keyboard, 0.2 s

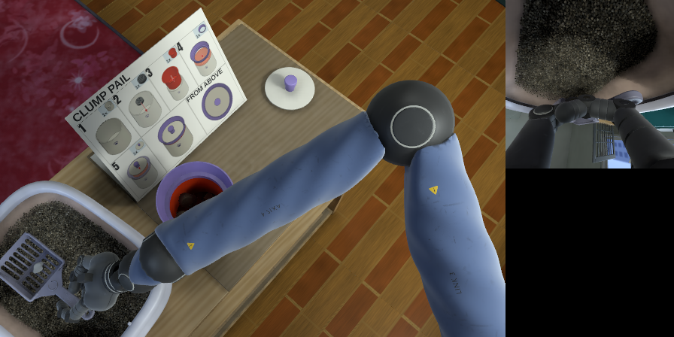R -382 1023 165, -70 71 -1, 2 1 -100, 0, tips 0 -1 164, 15 -26 118, -15 33 179. Base. Camera 1173, 0 92 40, 100 0 0

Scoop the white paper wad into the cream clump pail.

> d12 f2 w6 k2 l4 B 0 0 -0.2
